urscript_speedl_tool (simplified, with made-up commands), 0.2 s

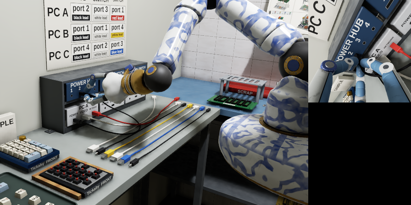R -183 262 908, -81 35 47, 31 94 -17, 4, tips 0 -11 145, 6 7 146, -7 7 146. Base. Camera 383, 2 29 96, 100 -6 0

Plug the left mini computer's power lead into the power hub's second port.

speedl(in_tool([0.000, 0.004, 0.001, 0.00, 0.00, 0.00]), a=5)
rq_move(255)
set_thumb([0.000, 0.000, 0.000])
set_index([0.000, 0.000, 0.000])
set_middle([0.000, 0.000, 0.000])
set_base([0.000, 0.000, 0.00])
